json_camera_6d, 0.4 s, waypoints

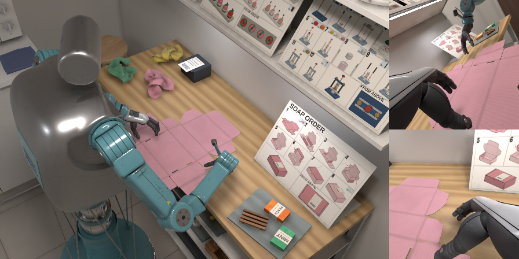R 90 140 1693, -55 22 81, 82 -5 57, 82, tips 15 -2 126, 21 96 126, 4 95 125. L -203 21 1793, 28 70 66, -96 20 20, 67, tips 15 -4 125, 21 -87 125, 4 -86 125. Base. Camera 2170, 2 -70 -72
{"right": {"position": [0.090, 0.140, 1.693], "rotation": [-0.162, -0.975, 0.154, 0.821, -0.046, 0.570], "gripper": 0.082, "thumb": [0.015, -0.002, 0.126], "index": [0.021, 0.096, 0.126], "middle": [0.004, 0.095, 0.125]}, "left": {"position": [-0.203, 0.021, 1.793], "rotation": [-0.005, 0.686, -0.727, -0.960, 0.201, 0.196], "gripper": 0.067, "thumb": [0.015, -0.004, 0.125], "index": [0.021, -0.087, 0.125], "middle": [0.004, -0.086, 0.125]}, "base": [0.000, 0.000, 0.000]}

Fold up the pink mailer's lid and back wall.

{"right": {"position": [0.106, 0.126, 1.704], "rotation": [0.098, -0.995, 0.001, 0.809, 0.080, 0.582], "gripper": 0.077, "thumb": [0.016, 0.000, 0.125], "index": [0.021, 0.094, 0.126], "middle": [0.004, 0.092, 0.125]}, "left": {"position": [-0.204, 0.083, 1.756], "rotation": [-0.047, 0.689, -0.723, -0.946, 0.201, 0.253], "gripper": 0.052, "thumb": [0.015, -0.014, 0.125], "index": [0.021, -0.079, 0.125], "middle": [0.004, -0.078, 0.125]}, "base": [0.000, 0.000, 0.000]}
